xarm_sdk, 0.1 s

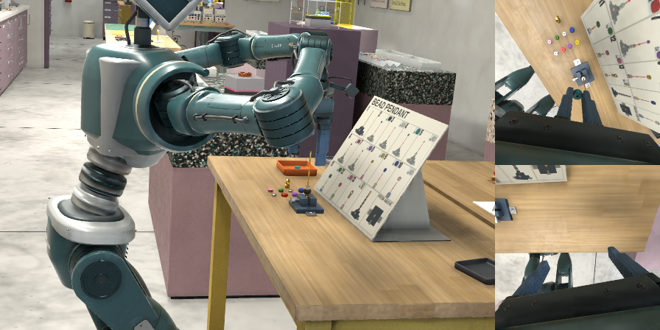R 297 -301 1054, 0 -1 -100, 0 -100 1, 110. L 441 -27 1047, -1 0 -100, 64 -77 -1, 17. Base. Camera -439 -1637 1383, 40 89 -23, 92 -40 6
right.set_servo_cartesian([297.2, -300.7, 1054.0, 179.5, 0.3, 0.0])
right.set_gripper_position(850)
left.set_servo_cartesian([441.3, -26.9, 1047.4, -179.6, 0.3, 39.6])
left.set_gripper_position(134)
base.move(0.0, 0.0, 0.0)

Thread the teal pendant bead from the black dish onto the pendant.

right.set_servo_cartesian([297.3, -300.7, 1054.3, 179.6, 0.3, 0.0])
left.set_servo_cartesian([439.5, -46.1, 1045.7, -179.9, 0.4, 29.1])
left.set_gripper_position(105)
base.move(0.0, -0.1, 0.0)
